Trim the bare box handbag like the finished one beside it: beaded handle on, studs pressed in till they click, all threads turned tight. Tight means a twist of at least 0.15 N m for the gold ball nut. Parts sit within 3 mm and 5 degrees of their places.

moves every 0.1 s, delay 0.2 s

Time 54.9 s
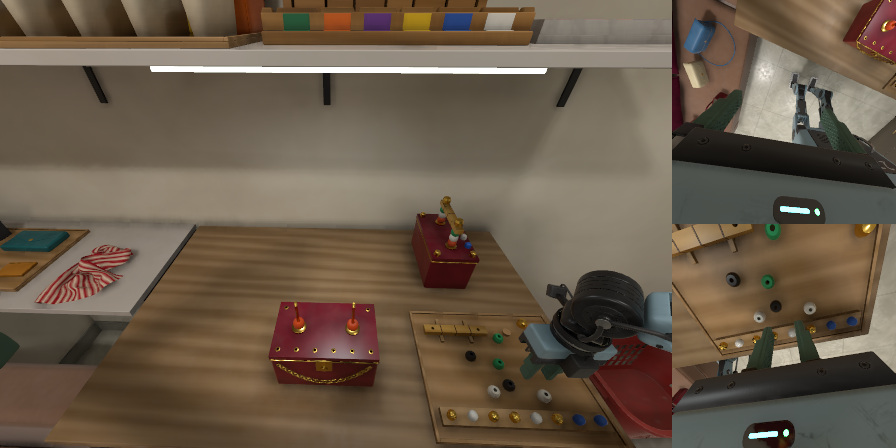C537 R601637305500600501600500494030e645556246 L420556276501600501599499510110e360533239 E493537

R516515497
R508512498
R503508499
R500503500
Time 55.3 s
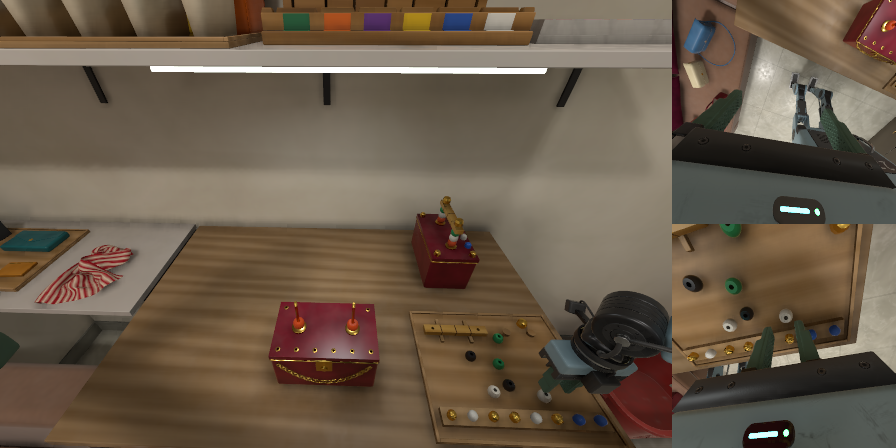C538 R609644303500600501600500494030e645556243 L420556276501600501599499510110e360533239 E493537

hold
hold
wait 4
R500509501
R501517501
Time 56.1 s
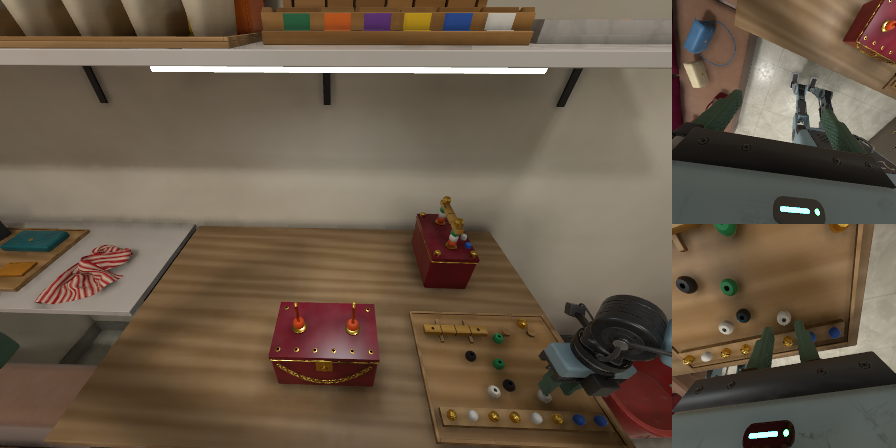C538 R609645303500600501600500494030e645556243 L420556276501600501599499510110e360533239 E493537

R501520501
R500518500
R500514500
R500508500
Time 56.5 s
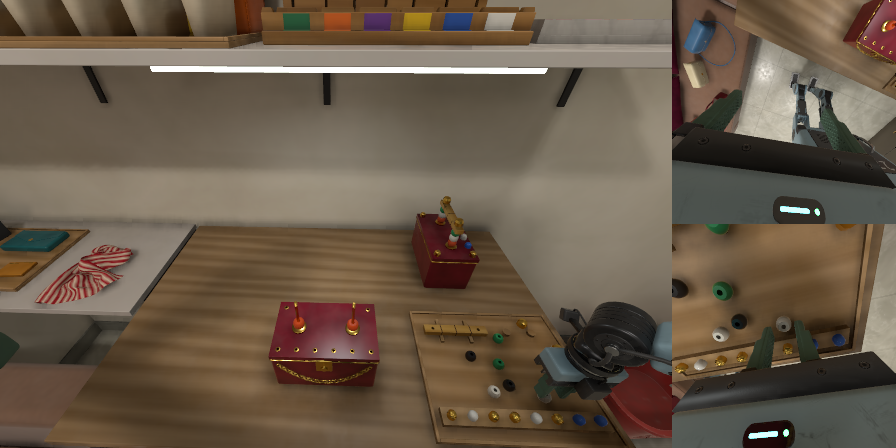C538 R609652304500600500600500494030e644559246 L420556276501600501599499510110e360533239 E493537

R500504500
hold
hold
hold
